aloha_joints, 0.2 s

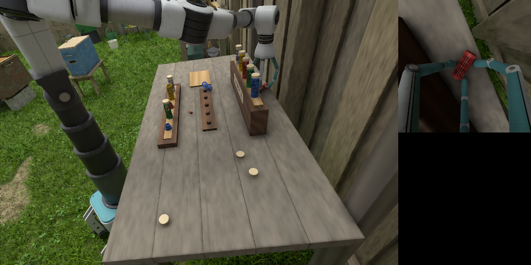R joints 67 28 -71 45 70 -81 111, 717 -365 824, 0 0 -100, -10 -99 0, 45, tips 0 -29 200, 25 15 200, -25 14 200. Torso joints 428. Base. Camera -52 -857 1316, 46 62 -63, 73 -67 -12
[1.172, 0.491, -1.233, 0.780, 1.220, -1.410, 1.931, 0.26, 0.000, -0.029, 0.200, 0.025, 0.015, 0.200, -0.025, 0.014, 0.200, 0.428, 0.000, 0.000, 0.000]

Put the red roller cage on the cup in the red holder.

[1.168, 0.480, -1.241, 0.757, 1.223, -1.392, 1.921, 0.19, 0.000, -0.023, 0.200, 0.020, 0.012, 0.200, -0.020, 0.011, 0.200, 0.428, 0.000, 0.000, 0.000]
